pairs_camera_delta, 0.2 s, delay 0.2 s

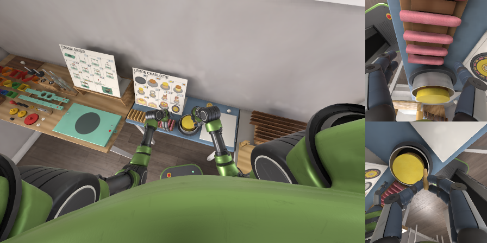R 86 6 825, -2 42 91, 58 74 -33, 6, tips 0 -12 144, 12 10 146, -12 10 146. L -96 10 969, 26 47 84, 28 -87 40, 116, tips 0 67 145, 12 -66 147, -12 -66 147. Base. Camera 933, 0 -42 -91

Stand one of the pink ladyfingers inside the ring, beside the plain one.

R: position x=+0 y=+1 z=+3 rotation rx=-0.6 ry=-0.4 rz=-0.9 grip=-6 thumb thumb_x=+0 thumb_y=+10 thumb_z=-4 index index_x=+0 index_y=-9 index_z=-3 middle middle_x=+0 middle_y=-9 middle_z=-4 | L: position x=+4 y=+1 z=+3 grip=-10 thumb thumb_x=+0 thumb_y=-8 thumb_z=+0 index index_x=+0 index_y=+8 index_z=+0 middle middle_x=+0 middle_y=+8 middle_z=+0 | base forward=+0 left=+0 turn_left=+0.0
